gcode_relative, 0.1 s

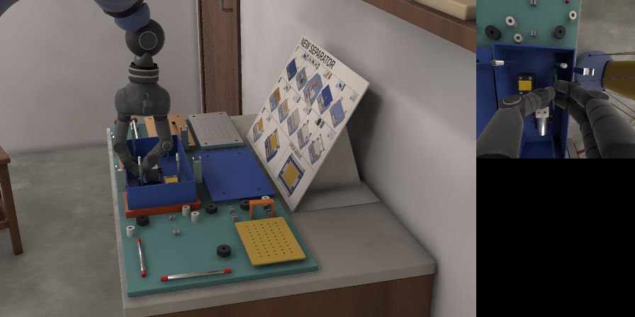R 586 -22 86, -12 -8 -99, -99 -3 12, 0, tips 0 -11 175, 15 8 177, -15 7 178. Base. Camera 580 -1284 650, 15 90 -41, 98 -18 -2

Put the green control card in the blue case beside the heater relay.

G4 P0
